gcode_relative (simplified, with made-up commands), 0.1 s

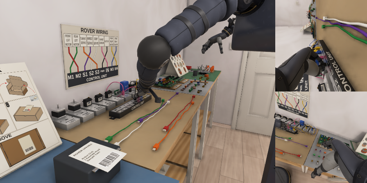R 464 -277 289, -13 32 -94, 92 39 0, 96, tips 15 -12 123, 21 106 124, 4 106 125, -13 107 122, -28 104 102. L 520 283 45, 73 25 -64, -36 93 -5, 0, tips 14 -36 124, 16 -57 126, 7 -45 63, -10 -43 56, -22 -41 51. Base. Camera -299 825 335, 80 -54 -25, -55 -83 2

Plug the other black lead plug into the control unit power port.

T2 G91 G1 X0.0 Y0.0 Z0.0 A0.0 B0.0 C0.0 S0.1
T2 M100 (thumb) -2.1 -0.1 0.0
